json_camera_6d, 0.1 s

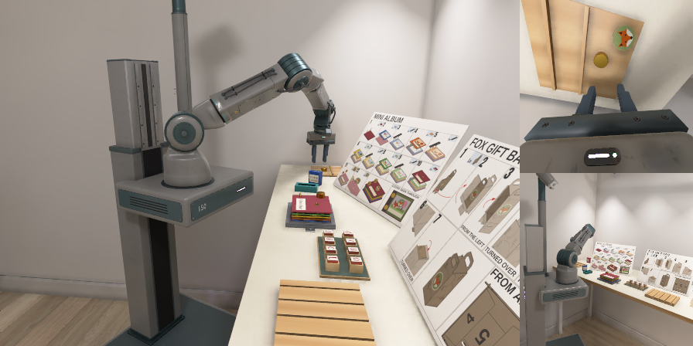R 256 -59 1479, -1 92 39, -98 7 -19, 38. Base. Camera 370, 0 -97 -26
{"arm": {"position": [0.256, -0.059, 1.479], "rotation": [0.199, 0.382, -0.903, -0.980, 0.067, -0.188], "gripper": 0.038}, "base": [0.000, 0.000, 0.000]}

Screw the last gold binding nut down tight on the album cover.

{"arm": {"position": [0.261, -0.055, 1.464], "rotation": [0.454, 0.306, -0.837, -0.891, 0.132, -0.434], "gripper": 0.038}, "base": [0.000, 0.000, 0.000]}
